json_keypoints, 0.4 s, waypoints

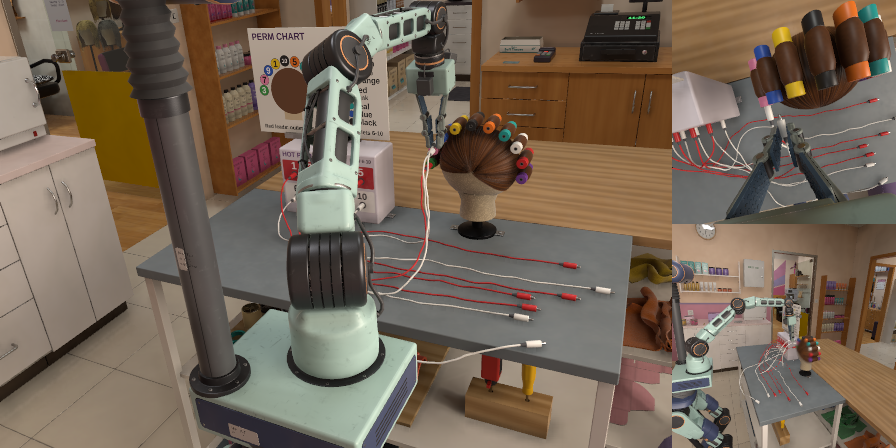R 684 61 277, 16 0 -99, 1 -100 0, 12. Base. Camera -581 -360 702, 79 44 -43, 45 -89 -8
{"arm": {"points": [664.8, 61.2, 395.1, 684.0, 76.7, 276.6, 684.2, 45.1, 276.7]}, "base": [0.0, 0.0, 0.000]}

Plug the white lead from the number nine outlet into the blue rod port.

{"arm": {"points": [684.3, 60.4, 394.9, 704.4, 70.5, 276.6, 704.5, 50.5, 276.6]}, "base": [-0.1, 0.0, 0.000]}
